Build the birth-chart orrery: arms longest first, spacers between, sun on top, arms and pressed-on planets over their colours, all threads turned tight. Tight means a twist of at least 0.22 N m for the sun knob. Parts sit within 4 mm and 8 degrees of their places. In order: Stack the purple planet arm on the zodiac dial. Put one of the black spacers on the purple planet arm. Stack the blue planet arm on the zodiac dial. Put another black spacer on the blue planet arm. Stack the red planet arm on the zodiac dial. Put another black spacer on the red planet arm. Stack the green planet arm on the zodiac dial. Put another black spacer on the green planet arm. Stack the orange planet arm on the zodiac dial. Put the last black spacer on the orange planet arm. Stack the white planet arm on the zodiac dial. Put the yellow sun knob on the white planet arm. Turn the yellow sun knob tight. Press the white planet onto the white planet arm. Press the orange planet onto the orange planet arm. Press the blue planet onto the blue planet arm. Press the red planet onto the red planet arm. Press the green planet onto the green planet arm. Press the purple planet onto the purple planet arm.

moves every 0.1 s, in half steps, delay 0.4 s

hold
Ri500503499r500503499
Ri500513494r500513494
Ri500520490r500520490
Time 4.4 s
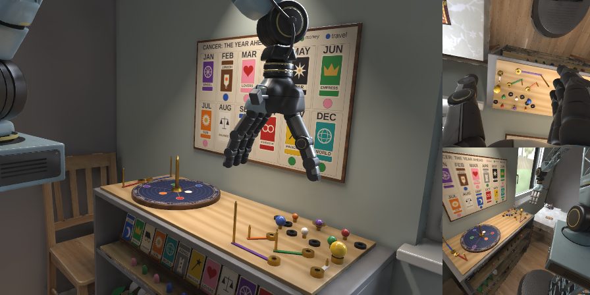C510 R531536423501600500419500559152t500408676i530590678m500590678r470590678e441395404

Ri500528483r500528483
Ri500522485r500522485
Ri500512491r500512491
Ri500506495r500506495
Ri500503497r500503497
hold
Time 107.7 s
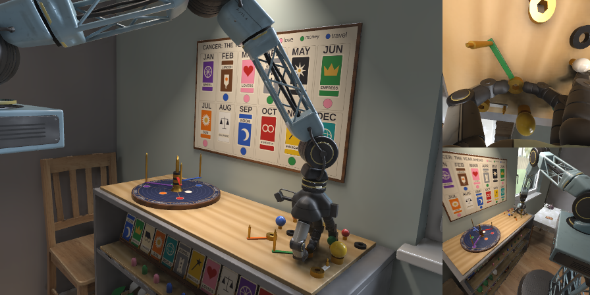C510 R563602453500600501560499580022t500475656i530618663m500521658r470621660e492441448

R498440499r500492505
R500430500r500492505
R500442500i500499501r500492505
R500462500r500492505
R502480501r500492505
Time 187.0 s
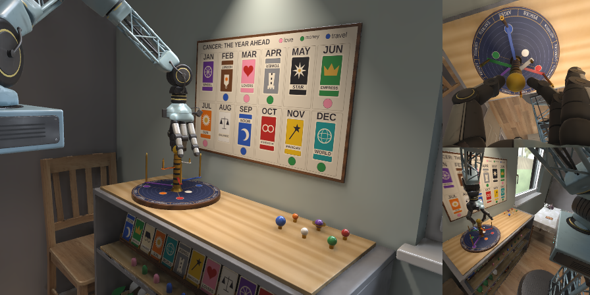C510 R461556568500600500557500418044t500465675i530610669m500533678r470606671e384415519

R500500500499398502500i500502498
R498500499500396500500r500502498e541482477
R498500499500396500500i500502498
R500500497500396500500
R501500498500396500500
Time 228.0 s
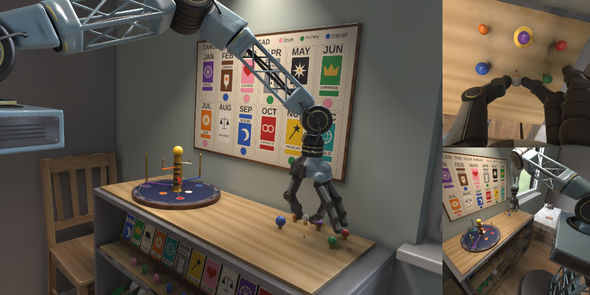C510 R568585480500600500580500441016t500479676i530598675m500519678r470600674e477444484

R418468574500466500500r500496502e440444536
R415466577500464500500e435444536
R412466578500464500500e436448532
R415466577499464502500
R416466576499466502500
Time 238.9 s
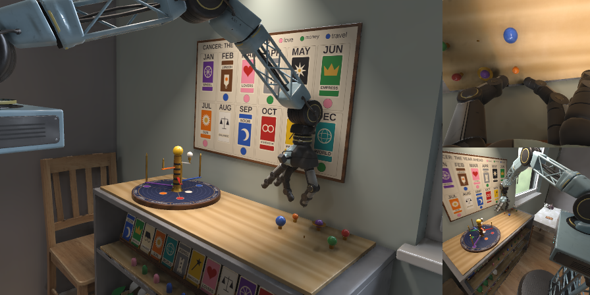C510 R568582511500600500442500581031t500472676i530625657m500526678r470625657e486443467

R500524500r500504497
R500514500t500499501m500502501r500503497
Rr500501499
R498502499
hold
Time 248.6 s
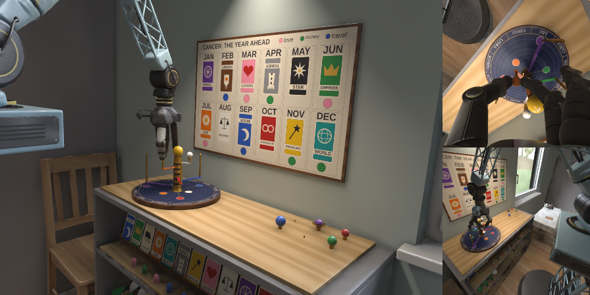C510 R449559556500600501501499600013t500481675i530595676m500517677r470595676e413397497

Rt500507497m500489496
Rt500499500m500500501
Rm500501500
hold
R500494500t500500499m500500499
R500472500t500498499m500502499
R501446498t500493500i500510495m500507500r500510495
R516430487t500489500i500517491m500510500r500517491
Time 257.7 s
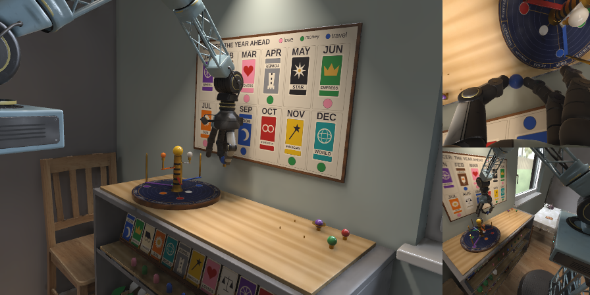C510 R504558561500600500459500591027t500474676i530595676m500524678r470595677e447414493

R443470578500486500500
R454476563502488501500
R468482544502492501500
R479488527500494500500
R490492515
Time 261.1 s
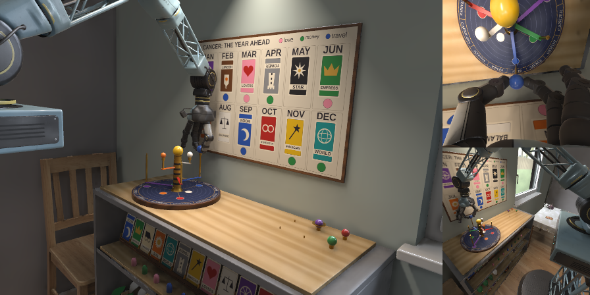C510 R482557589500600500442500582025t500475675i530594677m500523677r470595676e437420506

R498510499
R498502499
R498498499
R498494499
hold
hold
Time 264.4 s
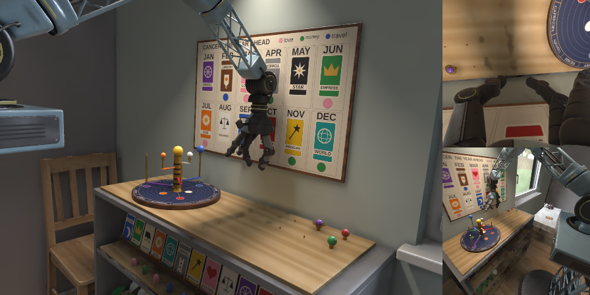C510 R537561538500600500438500578040t500467676i530622660m500531678r470625657e467421479

R581528424
R581526424500498500500
R582528423500498500500
R582528423
R581528424501498498500
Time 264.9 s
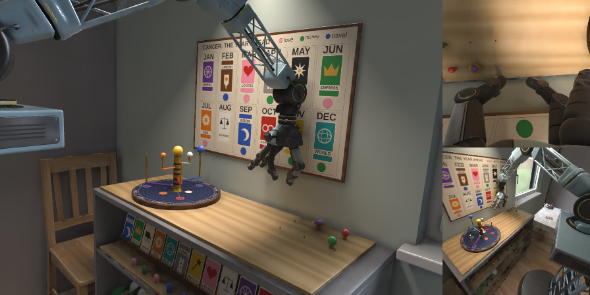C510 R560568517500600500436500577040t500467676i530622660m500531678r470625657e481432467

R582526423501496498500
R581526424
R573524431
R561522442
R544516458500498497500
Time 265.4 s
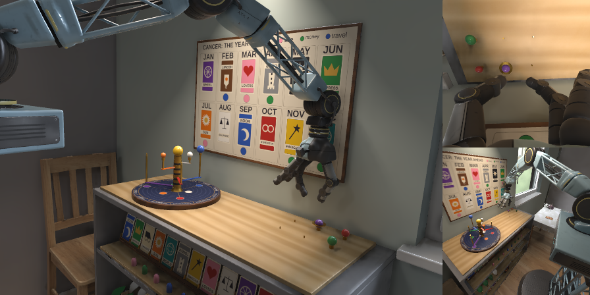C510 R579575499499600500435500576040t500467676i530622660m500531678r470625657e490443458

R528510474
R516504487
R508502494
R504500495
R501498498
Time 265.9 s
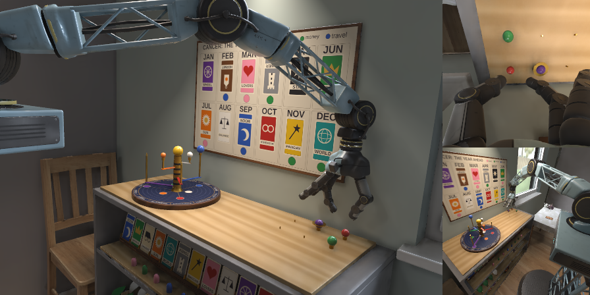C510 R597581482500600501434499575040t500467676i530622660m500531678r470625657e499460448

hold
hold
hold
R496522499499500502500t500504500i500503497m500498501
R493546499m500496501
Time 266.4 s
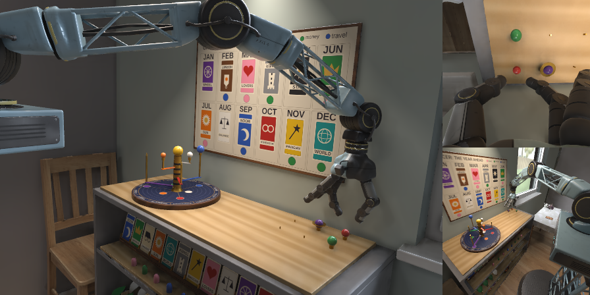C510 R599581481500600500434500575040t500467676i530622660m500531678r470625657e499462447

R493560499m500496500
R497552500t500506498i500502498m500491497r500498502
R498538499t500501500i500504497m500498500r500500499
R498526499i500505496r500500499
R500514500i500504496r500501499
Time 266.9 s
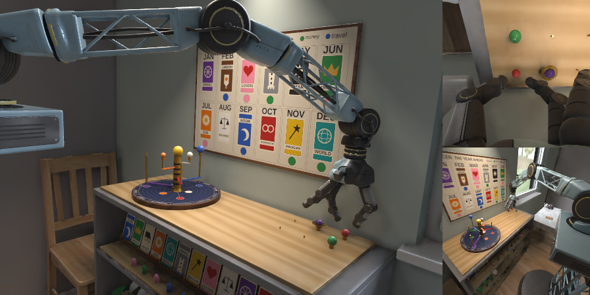C510 R598588481500600500434500575034t500471676i530621660m500528678r470625657e500466448

R500506500i500501499m500501500
Ri500501499
Ri500503497
Ri500503497
hold
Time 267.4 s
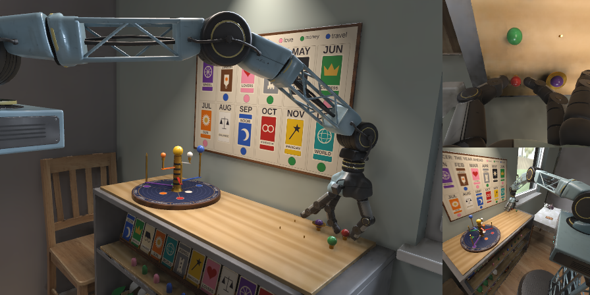C510 R598595481500600500434500575030t500472676i530623658m500526678r470625656e501471448

hold
Rt500503500i500502498m500497500
Rt500507500m500493500
Rt500505500m500495500
Rt500505500i500503497m500495500
Rt500500501m500499500
Rt500503499i500503498m500495498r500499501
Rt500507497i500499500m500489496r500493506
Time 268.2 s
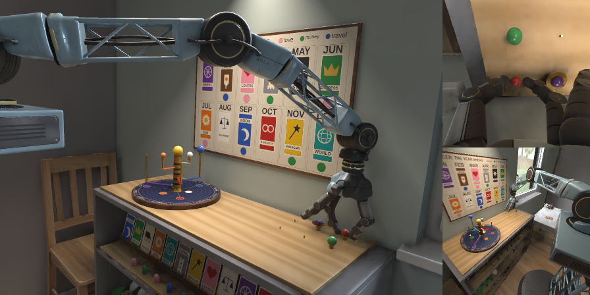C510 R597595481500600500434500575021t500476676i530621660m500521678r470625657e501471448

R499498502t500510496i500495504m500486495
R499486502i500492506r500492506
R500470500t500509497i500492506m500486495r500492506
R500458500i500492506r500492506
R500460500i500492505r500492505
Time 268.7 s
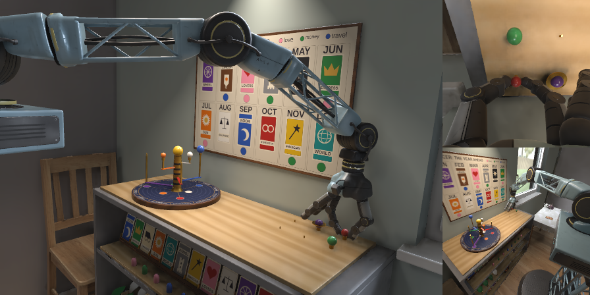C510 R597595481500600500434500575018t500478676i530620661m500519677r470620661e501471448

R498472499i500492505r500492505
R500480500i500492505r500492505
R500486500i500492505r500492505
R500492500i500492504r500492505
hold
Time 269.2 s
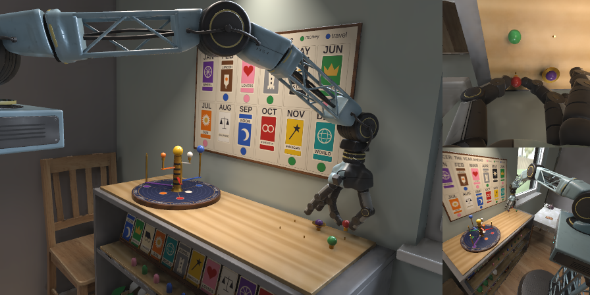C510 R597587481500600500434500575018t500478675i530607670m500519677r470608669e500465448

R500498500
Ri500497501r500499500
hold
R496498502500502500500
R474492512500510500500r500498500
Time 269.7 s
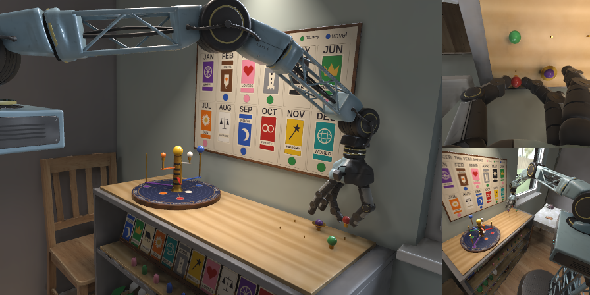C510 R597585481500600500434500575018t500478675i530597675m500519677r470598676e500464448

R447484525500520500500
R421476540500528500500r500497501
R406472545500534500500e457404544
R400470549499536502500
R397468549499536502500
R399470550499536502500
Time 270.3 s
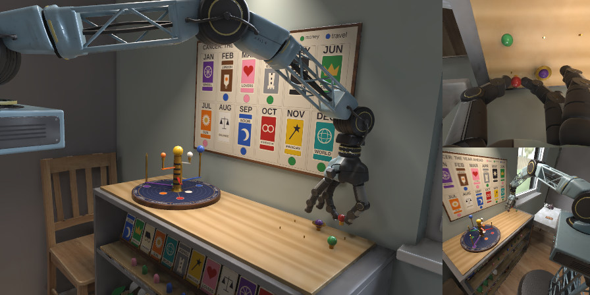C510 R591583484500600500441500581018t500478675i530595676m500519677r470595676e496452451

R400470549499538502500
R400472549499538502500
R400470549500536500500
R399470547499536502500
R400470549500536503500
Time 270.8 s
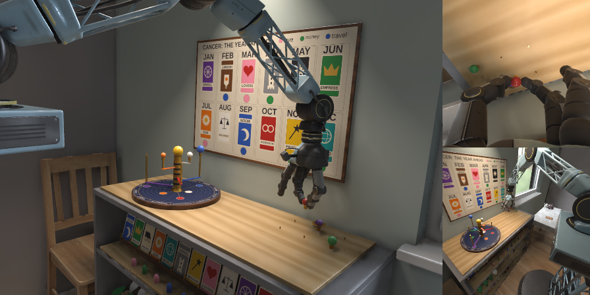C510 R565576496500600500469500595018t500478675i530595676m500519677r470594676e482430463

R400472549500536503500
R400472549499536502500
R400470549499538502500e423454547
R399470550500536500500
R400470549500536500500
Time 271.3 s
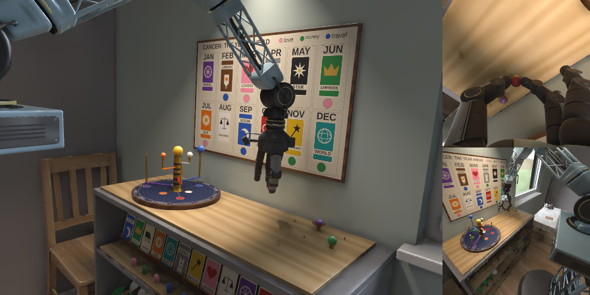C510 R542569507500600500499500600018t500478675i530595676m500519677r470594676e469417471

R400472549499536502500
R400472549499536502500
R400472549499536502500
R400470549499538502500
R400472549499538502500
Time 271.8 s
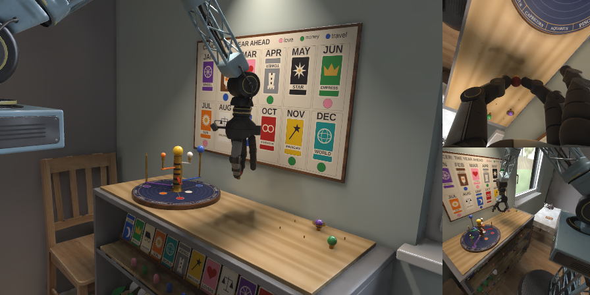C510 R514561521500600500534500594018t500478675i530595676m500519677r470594676e446404483

R402472550500536500500
R400472549500534500500e415478522
R411472542500532500500e421482519
R423478537499528502500
R447486525499520502500
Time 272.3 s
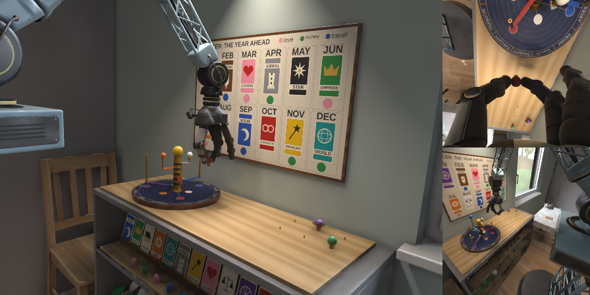C510 R491555532500600500561500579017t500478675i530595676m500519677r470594676e429397489

R467492517500512500500
R484494510500506500500
R490496505502504501500
hold
R500500500
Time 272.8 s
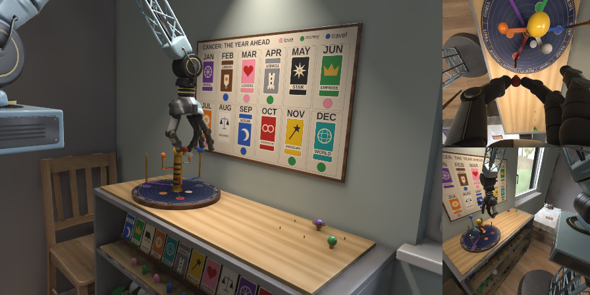C510 R470549542500600500579500561017t500478675i530595676m500519677r470594676e411393493

hold
hold
hold
hold
hold
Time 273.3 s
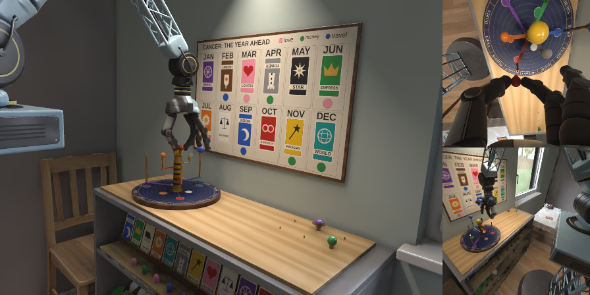C510 R467548543500600500581500558017t500478675i530595676m500519677r470594676e409392493

R504518501t500512496i500501499m500483494r500502499
R507534501t500521491i500504498m500471486r500505498
R507540501t500527487i500503499m500462479r500503499
R503532500i500501500m500461479r500501500
R501522498i500498501r500498501
R501514498i500497501
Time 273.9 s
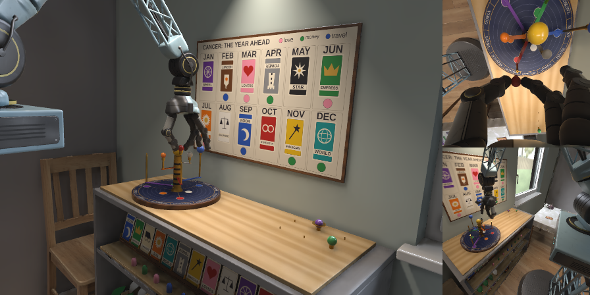C510 R468550543500600500581500558017t500478675i530595676m500519677r470595676e411394495

R502508501m500460478r500498501
R500506500
hold
hold
hold
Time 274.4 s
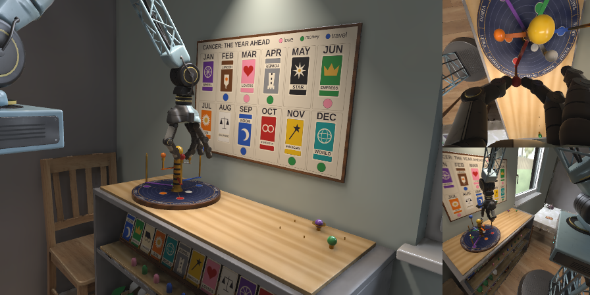C510 R468557544499600500581500558016t500480675i530596676m500519677r470596676e413397497

R500502500
R500504500
R501508498
R501514498
R500518500
R498520499
hold
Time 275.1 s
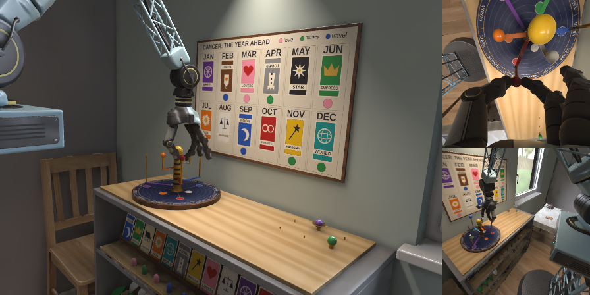C510 R468558544500600500581500558016t500480675i530595676m500519677r470595676e414398498

hold
R498510499
R498502499
R500498500
R498496499
R498496499
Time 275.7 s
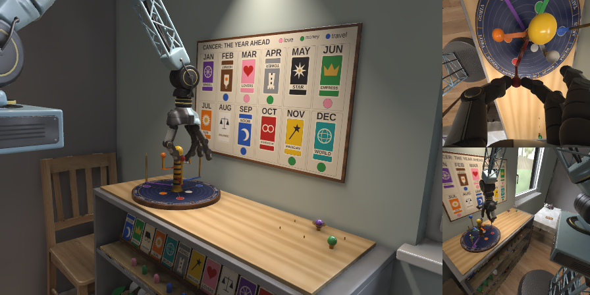C510 R469558544500600501581500558015t500480674i530595676m500518676r470595676e414398498

hold
R501496498
hold
Rt500520492m500469486
Rt500507497m500489496
Rt500500499m500500501
Rt500499500m500501500
hold
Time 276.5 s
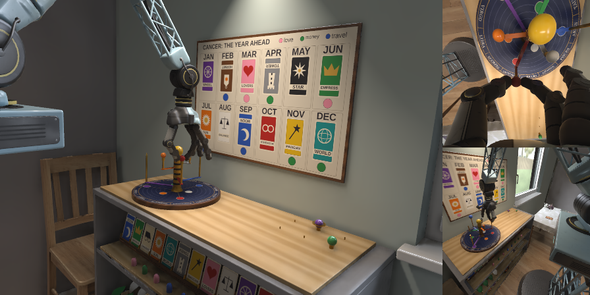C510 R468558544500600500581500558017t500479675i530595676m500519677r470595676e414397497

Rt500500499m500500499
R500496500t500498499m500502499
R503472497t500494500i500510495m500506500r500510495
R513450490t500493501i500516491m500507500r500517491
R542456470t500495501i500517490m500505501r500517490
R570484449i500515490r500515490
R589510439i500511492r500511491e552510489
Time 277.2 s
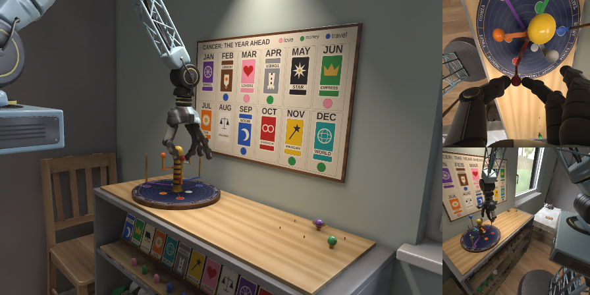C510 R469557544499600500581500558021t500477675i530595676m500521677r470595676e414397497

R592522436i500509494r500510491e559518493
R589526437i500506495r500507494e564522489
R592526436498500499500i500505496e568524485
R593526435e570524483
R593526435e568526482
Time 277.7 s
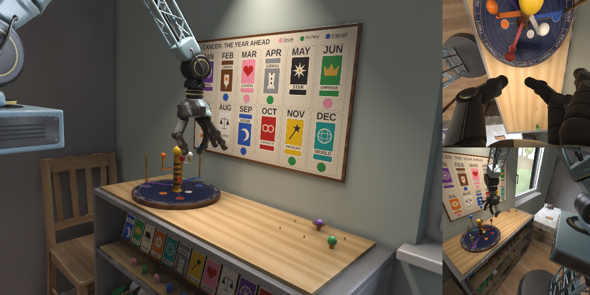C510 R483551533499600500581500558034t500471675i530618662m500528678r470618662e422395491

R590528435i500505496e569528481
R592528436e569530478
R592528436i500503497e568532476
R592526436e566534475
R592526436e566536472
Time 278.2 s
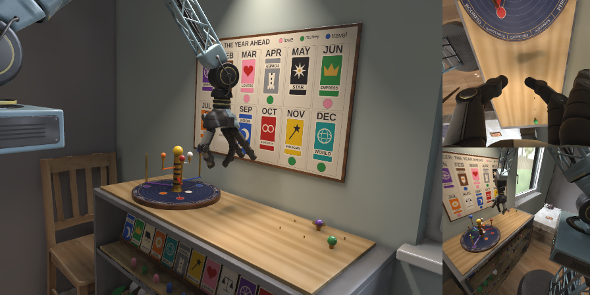C510 R507558517499600500581501558034t500471675i530621660m500528678r470625657e440402487

R592526436e566538469
R590528435e564542468
R592526436e564544468
R592526436e563546467
R592526436e561548466
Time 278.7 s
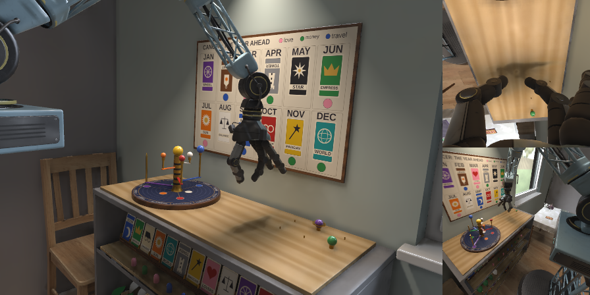C510 R530565501499600499581501558034t500471675i530625657m500528678r470624657e457411480

R590528435e560552464
R592526436e559554461
R592526436e558558460
R590526438e555560458
R582526441e551560459
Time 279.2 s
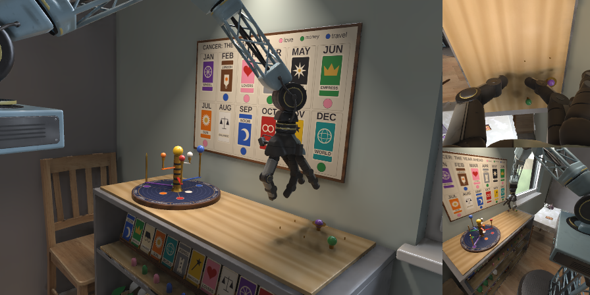C510 R554572485499600499581501558034t500471675i530625657m500528678r470624657e474424472

R570520449e540550466
R548514465e526536475
R531508479e516522485
R516506490e507512492
R510502495e503506497
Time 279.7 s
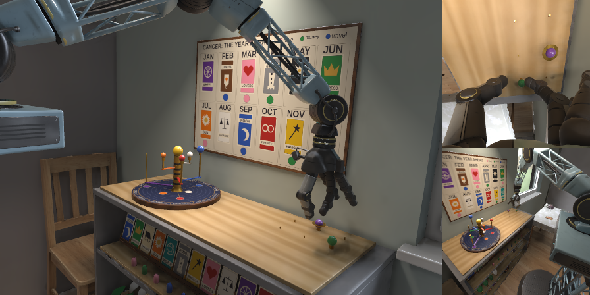C510 R576579469499600499581501558034t500471675i530625657m500528678r470624657e487439461

Re501502498
hold
R500498500
hold
hold
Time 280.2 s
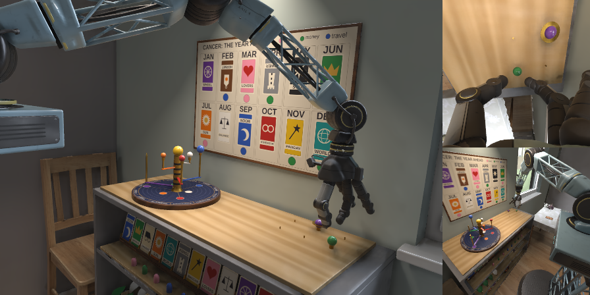C510 R583581465500600500581501558034t500471675i530625657m500528678r470624657e490443459

R500522503
R502546504501498498500
R502560504
R502554501
R500538500
R500526500
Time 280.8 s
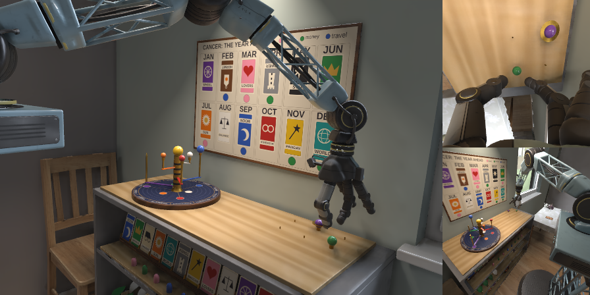C510 R583583465500600500581500558034t500471675i530625656m500528678r470624657e491446459

R502512501
R500508500
hold
hold
hold
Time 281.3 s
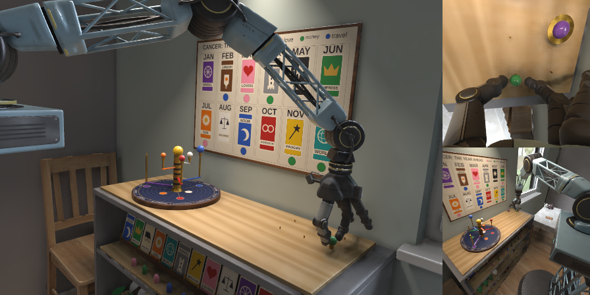C510 R583594466500600500581500559034t500471675i530625657m500528678r470624657e493452459

R498500499t500501500m500498500
Rt500504500m500495500
R498500499t500508500m500495500
Rt500504500m500495500
Rt500504500m500495500
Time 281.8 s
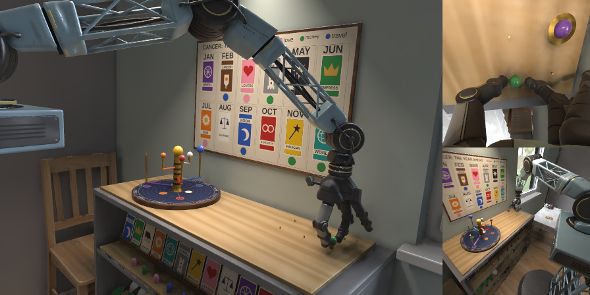C510 R583594466500600500581500559033t500471675i530625656m500527678r470624657e493452459

Rt500499500m500499499
Rt500503499i500498502m500494498r500499501
R500498500t500507498i500493506m500489496r500495504
R500484500t500510497i500493506m500486495r500492506
R500468500i500492506r500493506
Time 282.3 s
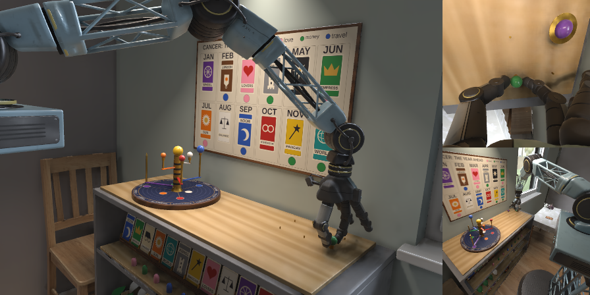C510 R583594466500600500581499559023t500476676i530625656m500522678r470624657e493452459

R498460499t500510497i500492506r500492506
R497462500i500492506r500492506
R499470502i500492505r500492506
R500480500t500509497i500492505m500486495r500492505
R500486500i500492505r500493504
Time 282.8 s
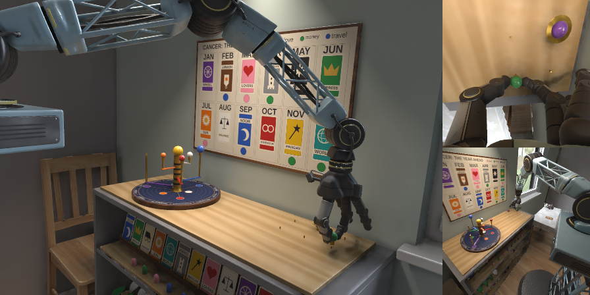C510 R583590465501600500581499559021t500477675i530616664m500521678r470616664e492449459

R500492500i500492505r500497502
Ri500492505r500495502
hold
hold
R479492519i500499500r500495502
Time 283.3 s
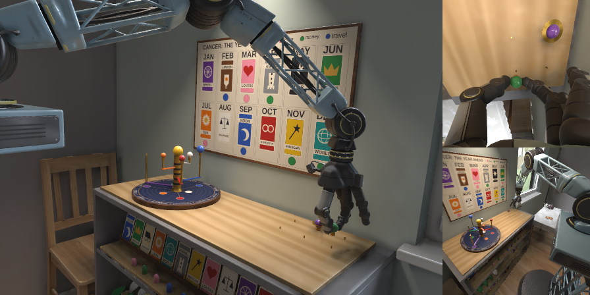C510 R583584466501600500581499559021t500477675i530603672m500521678r470605672e491445458

R456484542r500494503e473466532
R433474566500498500500e457448547
R423472574500496500500i500498501m500487496e453446549
R419470578e448444548
R418472577500496503500e447450547
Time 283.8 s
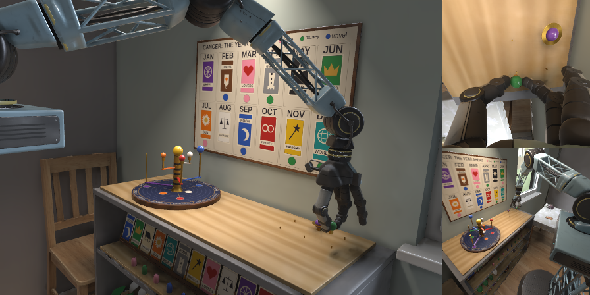C510 R579583469501600500581499559021t500477675i530598675m500521678r470597675e488442461

R418470580500496503500
R419472578499494502500
R419472578
R419472578500496500500
R419470578502496501500
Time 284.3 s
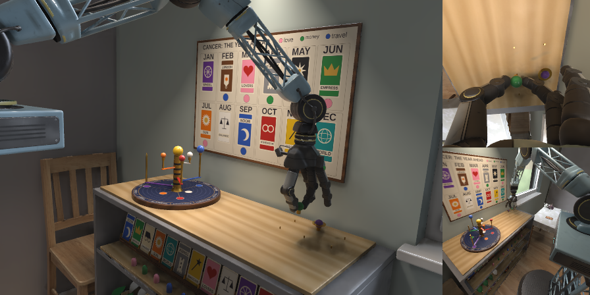C510 R559576488500600501579499561021t500477675i530596676m500521678r470594677e475428473

R419470578
R419472578499496502500
R418472580499496502500
R418472580499496502500e436474540
R421472577500496500500e436474537
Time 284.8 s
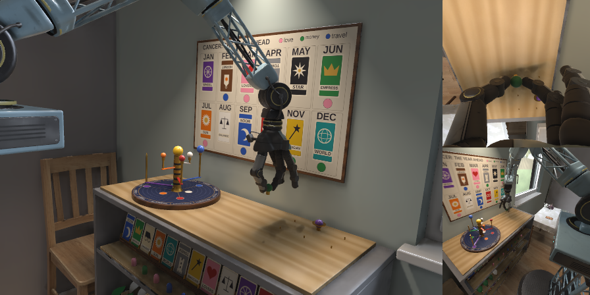C510 R538569508501600501577499564021t500477675i530596676m500521678r470594677e461417483

R419472578500496500500e437476533
R419472578502496501500e438478529
R419472578500496503500e440482527
R421472577499496502500
R419472578500496500500
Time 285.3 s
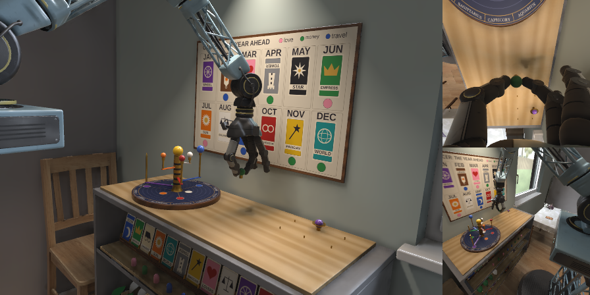C510 R517562528501600500574499567021t500477675i530596676m500521678r470594677e444410492

R419472578500496500500
R419470578500496500500
R419470578500496500500
R419472578502496501500
R419472578502496501500
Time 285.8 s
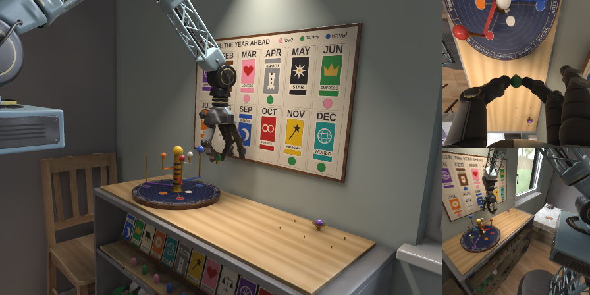C510 R499555546500600501572499569021t500477675i530596676m500521678r470594677e432406497

R421472577499496502500
R419472578500496500500
R419472578500496500500e444504523
R421476577500496500500
R430490569
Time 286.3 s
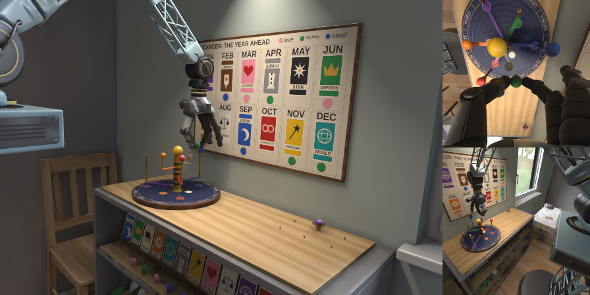C510 R478548566500600501570499571021t500477675i530596676m500521678r470594677e417404502

R445508555500498500500
R467520532502498501500
R485522514
R497520503
R500512500
